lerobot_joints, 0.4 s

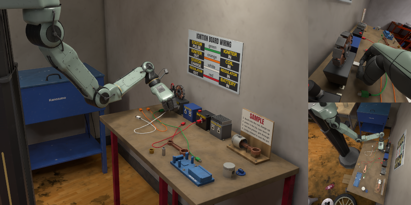R joints -37 31 76 -44 -103 110, 663 239 22, 35 5 -94, 20 -98 3, 0, tips 21 49 127, 25 66 130, 8 52 79, -13 49 71. Torso joints 564. Base. Camera 217 -1505 734, 18 92 -35, 98 -19 0
{"j1.pos": -36.8, "j2.pos": 30.6, "j3.pos": 75.9, "j4.pos": -44.4, "j5.pos": -102.7, "j6.pos": 110.1, "grip.pos": 0, "thumb_x.pos": 20.8, "thumb_y.pos": 48.8, "thumb_z.pos": 127.0, "index_x.pos": 24.8, "index_y.pos": 66.3, "index_z.pos": 129.9, "middle_x.pos": 8.4, "middle_y.pos": 52.1, "middle_z.pos": 78.9, "ring_x.pos": -13.4, "ring_y.pos": 49.3, "ring_z.pos": 70.8, "t1.pos": 564.4, "forward.pos": 0.0, "left.pos": 0.0, "turn_left.pos": 0.0}

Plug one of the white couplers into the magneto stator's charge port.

{"j1.pos": -36.8, "j2.pos": 30.1, "j3.pos": 77.1, "j4.pos": -44.4, "j5.pos": -102.6, "j6.pos": 109.1, "grip.pos": 3, "thumb_x.pos": 22.2, "thumb_y.pos": 41.1, "thumb_z.pos": 128.7, "index_x.pos": 24.3, "index_y.pos": 71.7, "index_z.pos": 130.5, "middle_x.pos": 7.4, "middle_y.pos": 53.0, "middle_z.pos": 88.2, "ring_x.pos": -13.4, "ring_y.pos": 47.5, "ring_z.pos": 78.6, "t1.pos": 564.4, "forward.pos": 0.5, "left.pos": 0.0, "turn_left.pos": 0.0}
